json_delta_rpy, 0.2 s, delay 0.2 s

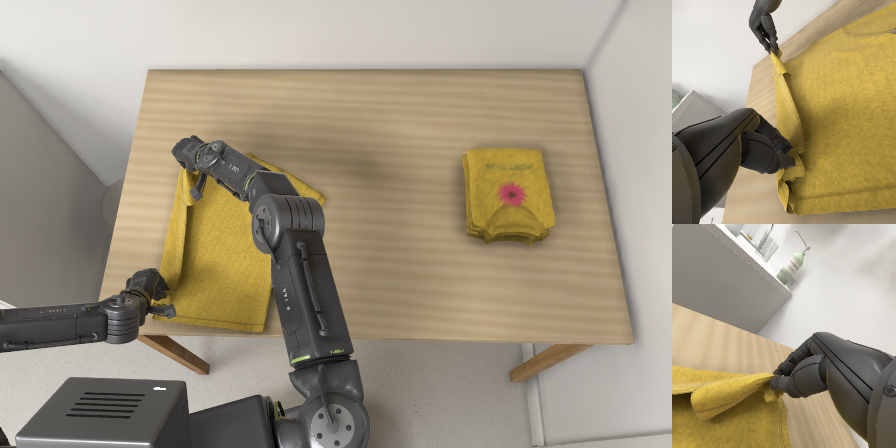R 724 -27 887, 22 17 -96, 76 58 28, 0, tips 15 32 105, 17 45 106, 4 41 106, -10 38 103, -23 39 92. L 459 82 841, 1 -10 -99, -100 6 -2, 0, tips 10 -33 105, 17 -44 106, 6 -45 106, -11 -39 102, -23 -40 91. Base. Camera 20 -228 1952, 40 -7 -91, -26 -96 -4

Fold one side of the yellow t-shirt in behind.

{"right": {"position": {"x": -5.1, "y": -14.2, "z": -9.2}, "rotation": {"roll": -1.3, "pitch": 1.7, "yaw": -0.2}}, "left": {"position": {"x": -1.0, "y": -3.7, "z": -2.2}, "rotation": {"roll": 0.9, "pitch": 0.5, "yaw": -0.1}}}
